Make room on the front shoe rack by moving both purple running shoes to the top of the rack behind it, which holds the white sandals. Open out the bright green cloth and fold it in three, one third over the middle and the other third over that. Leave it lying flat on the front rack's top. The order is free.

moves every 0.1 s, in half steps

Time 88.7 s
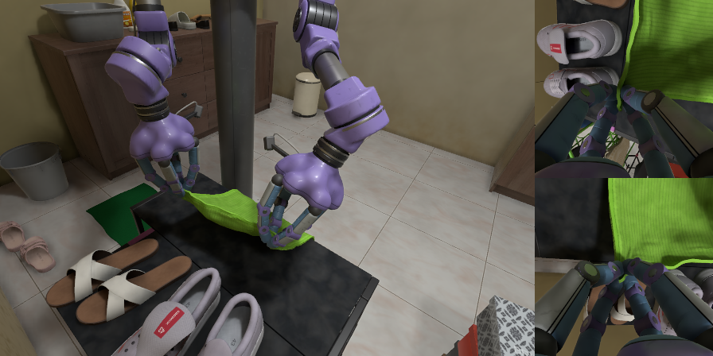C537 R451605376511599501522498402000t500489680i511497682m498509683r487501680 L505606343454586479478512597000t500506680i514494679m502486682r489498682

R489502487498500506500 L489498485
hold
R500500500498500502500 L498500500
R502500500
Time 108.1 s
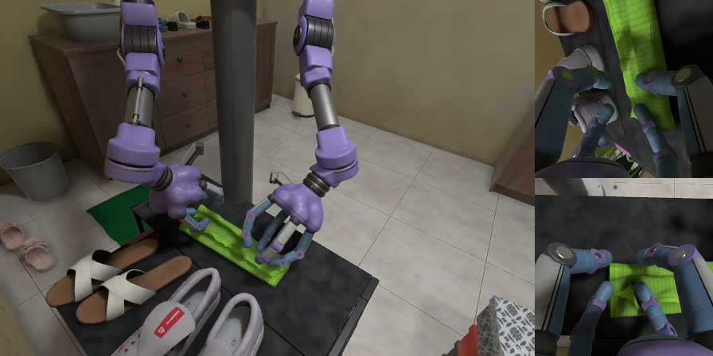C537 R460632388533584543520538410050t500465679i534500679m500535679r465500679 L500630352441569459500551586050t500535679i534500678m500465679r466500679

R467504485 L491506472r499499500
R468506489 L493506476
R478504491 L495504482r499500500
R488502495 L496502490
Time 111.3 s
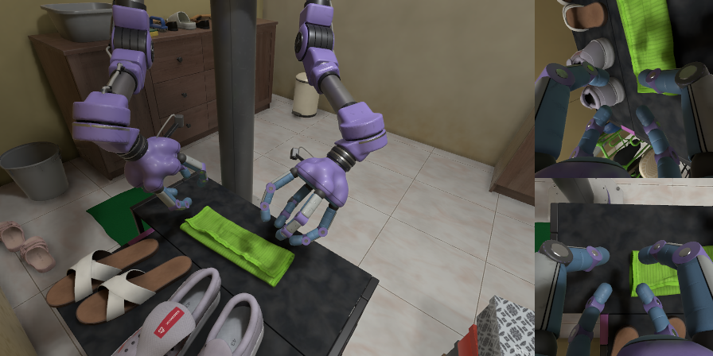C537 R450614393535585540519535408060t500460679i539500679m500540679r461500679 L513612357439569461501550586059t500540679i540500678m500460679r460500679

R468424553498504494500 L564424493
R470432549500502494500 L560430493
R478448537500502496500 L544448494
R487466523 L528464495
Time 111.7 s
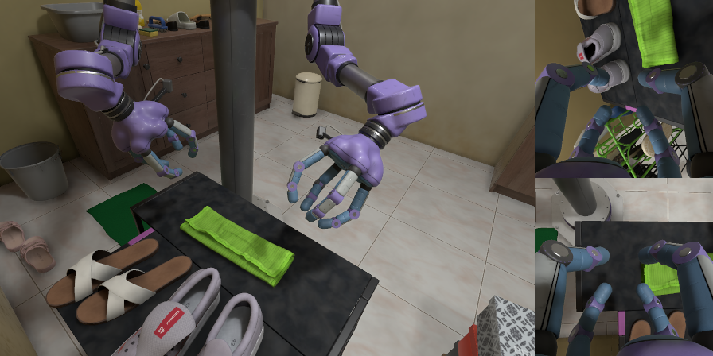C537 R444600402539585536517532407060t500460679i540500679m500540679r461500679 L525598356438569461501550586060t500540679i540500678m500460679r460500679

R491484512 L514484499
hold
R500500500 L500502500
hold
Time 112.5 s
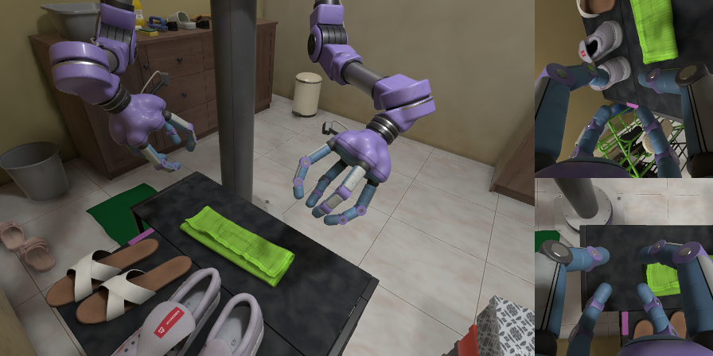C537 R443598404539584537518533407060t500460679i540500679m500540679r461500679 L527596356438568461501550586060t500540679i540500678m500460679r460500679

hold
hold
hold
hold
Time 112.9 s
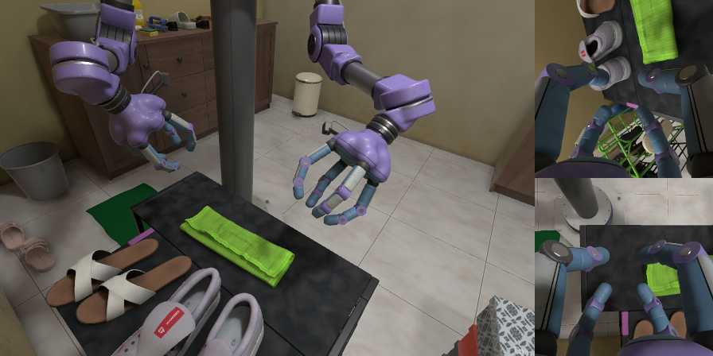C537 R443598404539584537518533407060t500460679i540500679m500540679r461500679 L527596356438568461501550586060t500540679i540500678m500460679r460500679

done
